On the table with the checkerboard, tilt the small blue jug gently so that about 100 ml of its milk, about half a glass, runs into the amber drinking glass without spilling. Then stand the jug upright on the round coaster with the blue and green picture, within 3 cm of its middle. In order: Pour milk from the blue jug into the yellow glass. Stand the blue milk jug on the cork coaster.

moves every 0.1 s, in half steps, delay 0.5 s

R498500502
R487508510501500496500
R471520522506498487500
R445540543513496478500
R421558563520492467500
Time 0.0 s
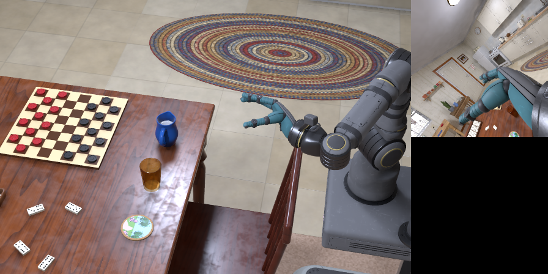C543 R520751539400494502501504600080t513490603i518589604m503590605e615749572

R405574579525490460500
R397584592531490456500
R396592600535488455500
R398596604537486455500
R403600607538486453500
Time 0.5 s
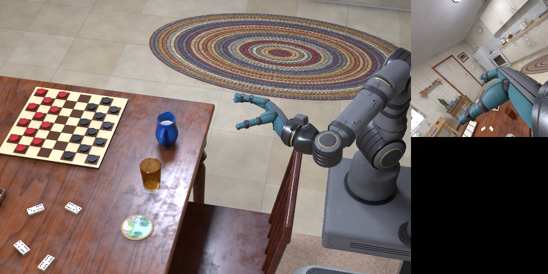C543 R514755542400501500500499600080t513490603i518589604m503590605e614748572

R408602613539484455500
R414604616541482454500
R421606619543480454500
R429606620546480454500
R435608623548478451500
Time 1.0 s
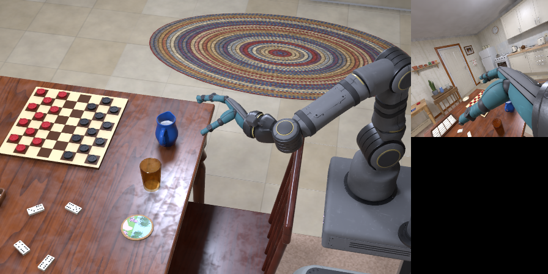C543 R493774561405532497489478597080t513490603i518589604m503590605e609749572

R441608624550476451500
R449608623550474449500
R457606622550472449500
R465604617550470449500
R472600614548468447500
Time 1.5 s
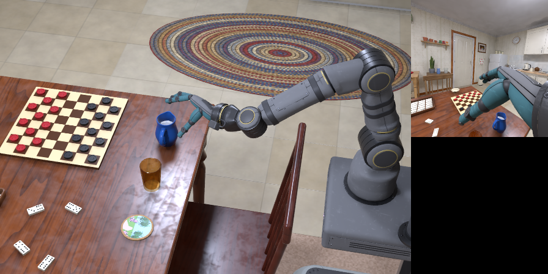C543 R476797584421561500467456584080t513490603i518589604m503590605e596751574

R480596609548468447500
R487592604546468448500
R493590600545466446500
R498586593541466446500
R503584588541464444500
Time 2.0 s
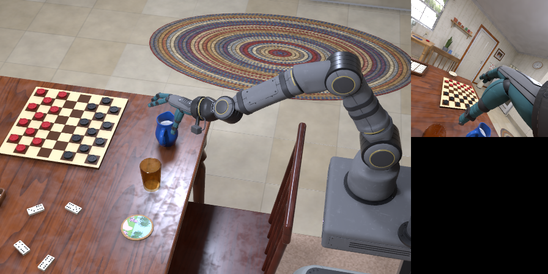C543 R467820609446583514435449556080t513490603i518589604m503590605e581757579

R508578580538466447500
R513572573534466449500
R513560557527472456500
R514546545520478465500
R510530527511486476500
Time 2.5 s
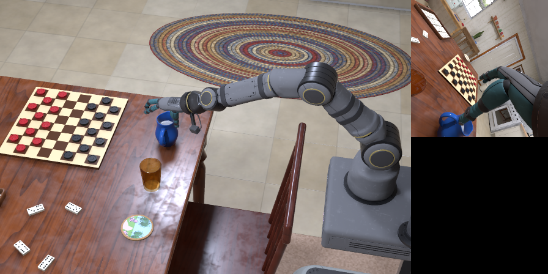C543 R465839631475591533409466523080t513490603i518589604m503590605e567768583

R506516515506492487500
R503508508
hold
hold
hold
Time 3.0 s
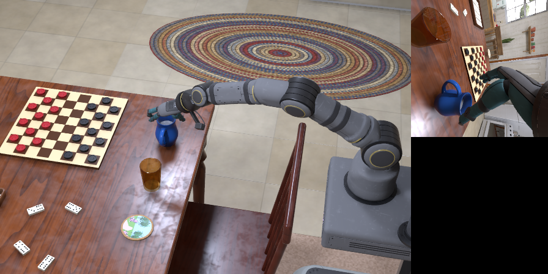C543 R468853644495587549400496498080t513490603i518589604m503590605e557780585

R495514507502500500500
R490530513
R487552526504500499500
R486566534
R491572539
R493570541
